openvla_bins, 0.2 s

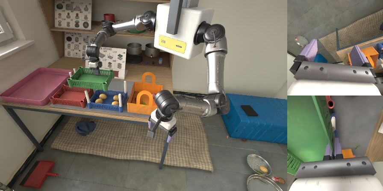R -363 -177 1108, -4 77 64, 12 -63 77, 3. L 78 160 639, -4 77 63, -73 -46 51, 94. Base. Camera 813, 4 -77 -63

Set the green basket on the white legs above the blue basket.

163 132 125 128 128 128 0 128 128 128 128 128 128 255 128 128 128
